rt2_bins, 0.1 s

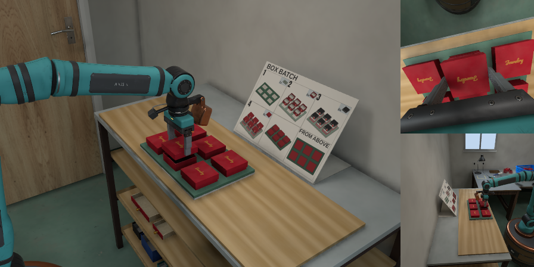R 660 125 96, 0 0 -100, -26 97 0, 88. Camera 348 -932 780, 30 81 -50, 94 -34 0

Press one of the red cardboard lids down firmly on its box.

0 128 128 123 128 128 128 54
